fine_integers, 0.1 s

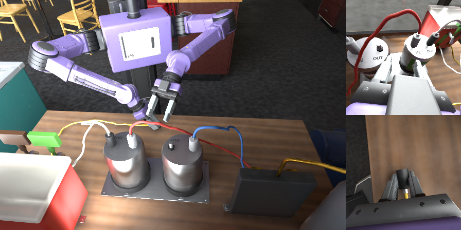R 454 -38 782, 20 47 -86, 92 -39 0, 28. L 637 -58 1008, 61 -59 -54, -70 -72 0, 56. Base. Camera 1197 -170 1543, -70 21 -69, 32 95 -4
45353,-3787,78173,-23199,-15322,-6347,2783,63670,-5767,100767,22937,-9330,12600,5577,0,0,0

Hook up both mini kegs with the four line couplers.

45447,-3709,79068,-23178,-15653,-6240,1799,63313,761,102736,23590,-9713,11639,6677,0,0,2
